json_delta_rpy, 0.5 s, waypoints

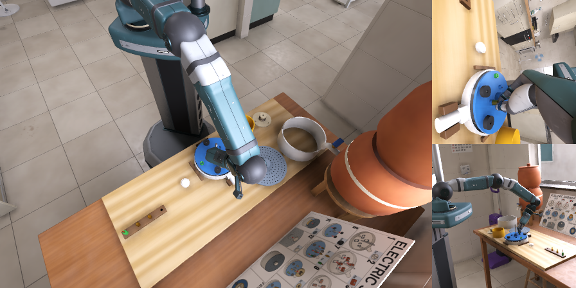R 395 369 86, -48 9 -87, -19 -98 0, 0, tips 14 39 125, 16 55 127, 7 44 68. Base. Camera 732 419 748, -51 -10 -86, -23 97 2

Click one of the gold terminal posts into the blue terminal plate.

{"arm": {"position": {"x": -0.1, "y": 1.0, "z": 8.8}, "rotation": {"roll": 0.0, "pitch": 0.1, "yaw": 0.1}, "thumb": {"thumb_x": 2.0, "thumb_y": 7.6, "thumb_z": -2.0}, "index": {"index_x": 0.9, "index_y": -7.1, "index_z": -1.9}, "middle": {"middle_x": 0.0, "middle_y": 0.0, "middle_z": -0.1}}}
